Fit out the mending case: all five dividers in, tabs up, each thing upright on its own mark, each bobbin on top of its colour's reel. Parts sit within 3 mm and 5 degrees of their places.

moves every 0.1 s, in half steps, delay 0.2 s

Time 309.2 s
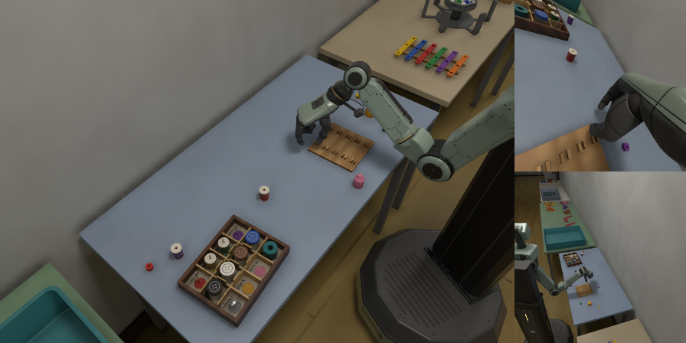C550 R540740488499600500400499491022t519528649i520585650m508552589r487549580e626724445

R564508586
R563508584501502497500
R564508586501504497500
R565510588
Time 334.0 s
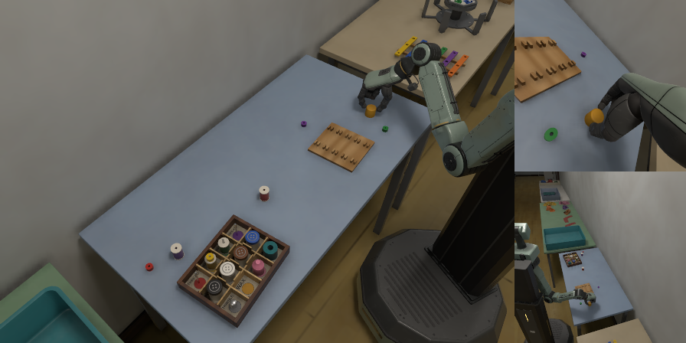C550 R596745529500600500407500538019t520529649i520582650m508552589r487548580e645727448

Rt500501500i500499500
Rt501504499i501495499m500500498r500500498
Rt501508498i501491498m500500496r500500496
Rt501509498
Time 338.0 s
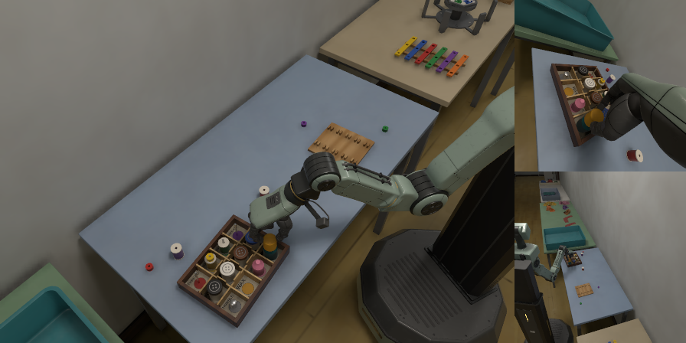C550 R498729382501600501400501491017t520532649i520580650m508554576r487551567e599714408

R448506426499492503500
R459514443499494503500
R473520464
R488520486498498501500
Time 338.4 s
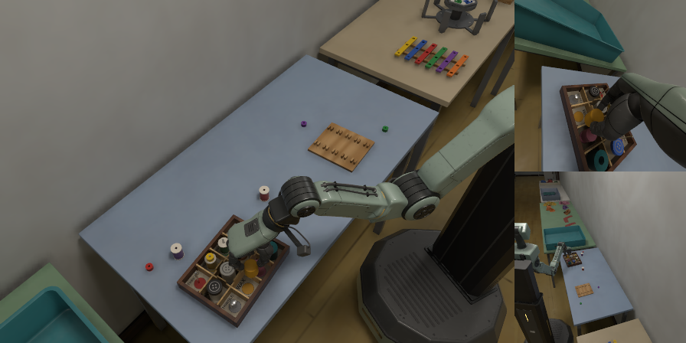C550 R487730365501600501401501485017t520532649i520580650m508554576r487551567e590706400

R496510497
R499502503499500503500
hold
hold
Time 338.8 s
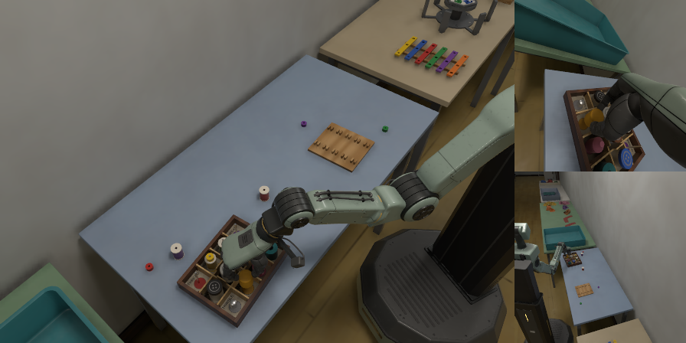C550 R485733363500600500401500484017t520532649i520580650m508554576r487551567e590706399

R499516503
R499534503499500503500
R501542502
R501540502
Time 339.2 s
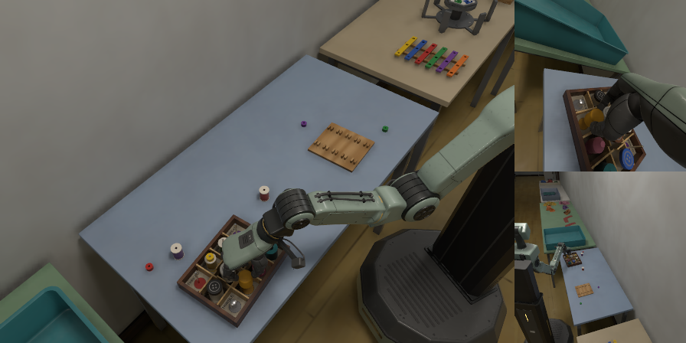C550 R485737364499600500401499484017t520532649i520580650m508554576r487551567e591707400

R500526500
R500514500
R500508500
hold
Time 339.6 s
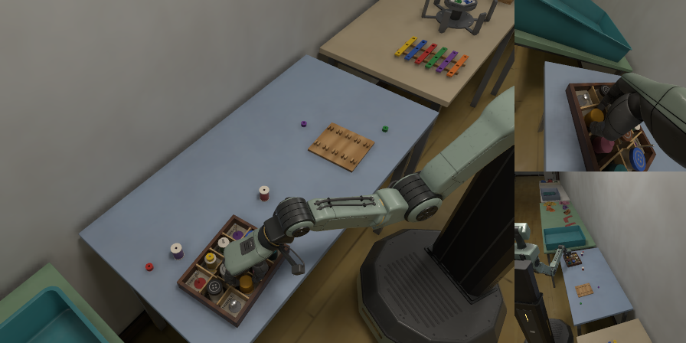C550 R485743364499600500401499484017t520532649i520580650m508554576r487551567e593709401

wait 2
R500502500t501505499i501495499
Rt500499500i500499500
Ri500501500
Rt500499500
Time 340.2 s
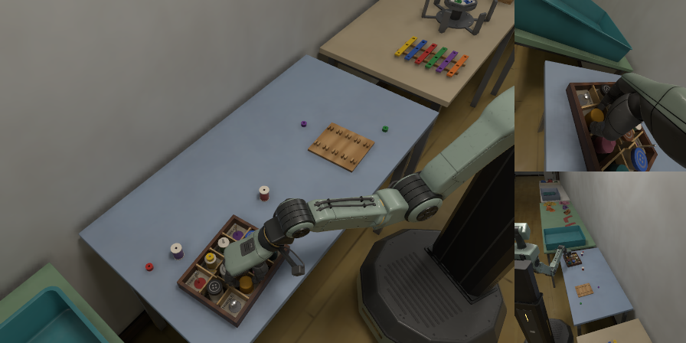C550 R485743364499600500401499484017t520531649i520581650m508554576r487551567e593709401

Rt500499500i500501500
R501500502t500498500i500501500
R501490502t500494500i499505500m500500501r500500501
R500478500t499493500i499506500m500499506r500498506
R498464501t499493500i499506499m500499507r500499506
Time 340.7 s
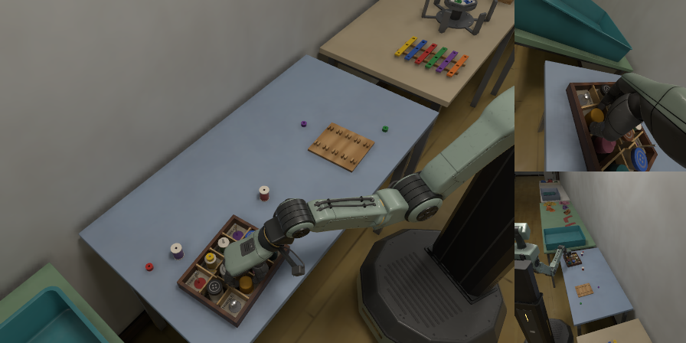C550 R485743364499600500401499484019t520530648i520583650m508554576r487551567e593709401

R504456507t500498500i499505499m500500507r500499506
R525462529500504500500i500501500m500500507r500499506
R546476554500508500500t500501500i500499500m500500506r500499505
R561490574499508498500t500501500m500499505r500499504
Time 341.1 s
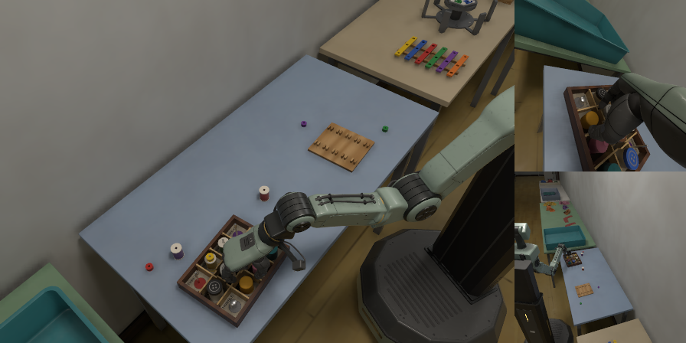C550 R487735366498600500401498486029t519524648i519589649m508553584r487550575e593709401

R568500581501510497500i500498500m500500502
R569506583501510497500m500500502
R571508582501510497500m500500501r500500501
R572508584501510497500
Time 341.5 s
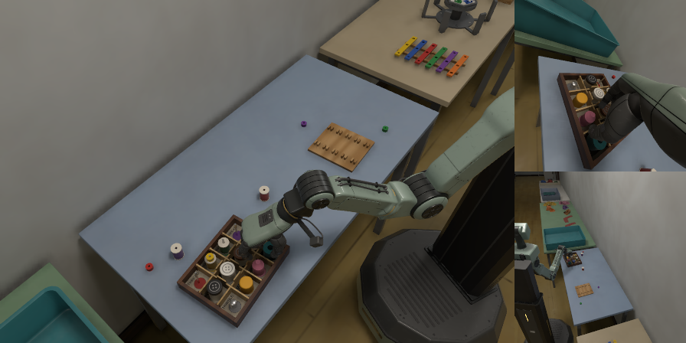C550 R499733381498600499400498492027t520525648i520588650m508552589r487549579e605718409

R572506584501510497500
R572506584502510499500
R569506583502510499500
R569508583501512497500
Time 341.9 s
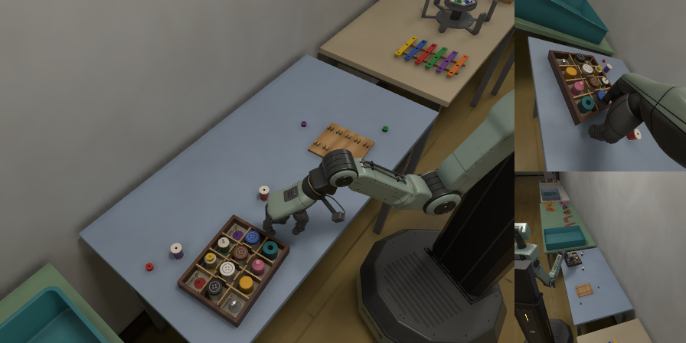C550 R514734399498600499400498499026t520525648i520587650m508552589r487549580e619725417

R572506584501512497500
R572506584501510497500
R572506584501510497500
R569506583501510497500
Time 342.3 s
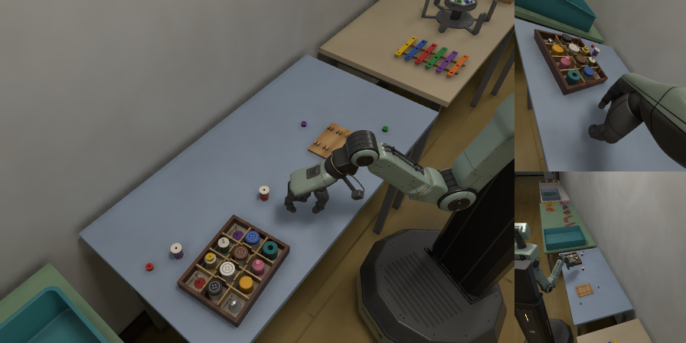C550 R530736418499600499400499508026t520525648i520587650m508552589r487549580e633729422

R569506583502510499500
R571506582502510499500
R572506584501512497500
R570506585501512497500
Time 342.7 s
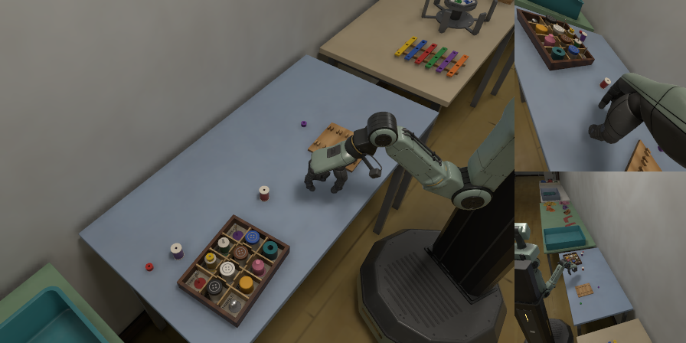C550 R545737436499600500401499515026t520525648i520587650m508552589r487549580e646730423

R570506585502510499500
R571506582502510499500
R571506582502510499500
R568506581501510497500
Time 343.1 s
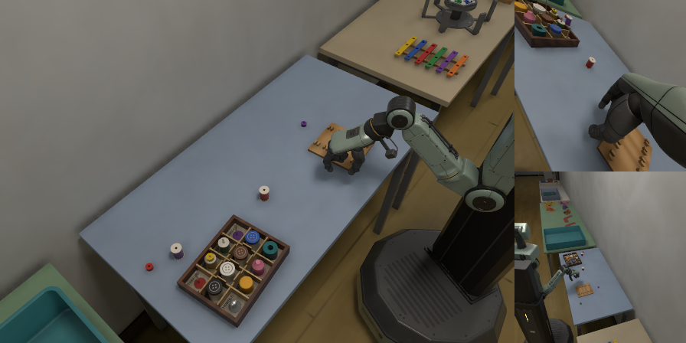C550 R560738454499600500403499523026t520525648i520587650m508552589r487549580e655730420

R568506581501512497500
R566506582502512499500
R567506580502510499500
R568506581501510497500
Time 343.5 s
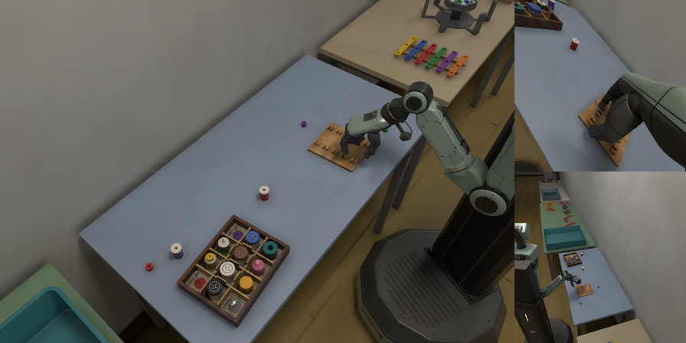C550 R575739472499600499405499531026t520525648i520587650m508552589r487549580e656730418

R569504583501510497500
R569506583501510497500
R570506585502512499500
R567508580502510499500
